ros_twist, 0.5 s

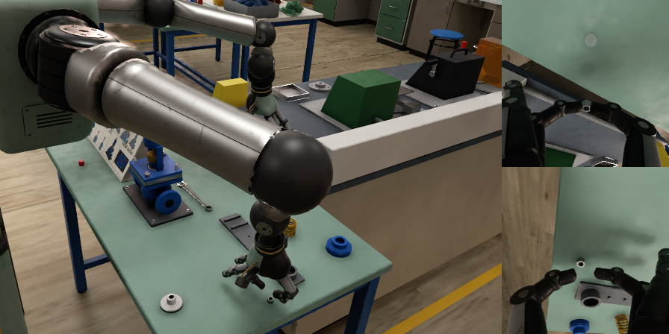R 401 -342 26, 15 7 -99, -34 94 2, 23, tips 0 -21 129, 23 102 129, 0 20 131, -23 102 129. L 684 106 150, 16 8 -98, -47 88 -1, 9, tips 0 16 128, 23 -95 136, 0 -11 131, -23 -91 138. Base. Camera -98 -915 778, 51 70 -50, 83 -56 7

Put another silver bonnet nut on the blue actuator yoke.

right_twist: {linear: {x: -0.004, y: 0.006, z: 0.005}, angular: {x: -0.02, y: 0.00, z: 0.00}}
right_gripper: {position: 0.023}
right_thumb: {thumb_x: 0.000, thumb_y: 0.000, thumb_z: 0.000}
right_index: {index_x: 0.000, index_y: 0.000, index_z: 0.000}
right_middle: {middle_x: 0.000, middle_y: 0.000, middle_z: 0.000}
right_ring: {ring_x: 0.000, ring_y: 0.000, ring_z: 0.000}
left_twist: {linear: {x: -0.004, y: 0.006, z: 0.003}, angular: {x: 0.00, y: 0.00, z: 0.00}}
left_gripper: {position: 0.000}
left_thumb: {thumb_x: 0.000, thumb_y: 0.000, thumb_z: 0.000}
left_index: {index_x: 0.000, index_y: 0.000, index_z: 0.000}
left_middle: {middle_x: 0.000, middle_y: 0.000, middle_z: 0.000}
left_ring: {ring_x: 0.000, ring_y: 0.000, ring_z: 0.000}
cmd_vel: {linear: {x: -0.130, y: 0.179}, angular: {z: 0.005}}
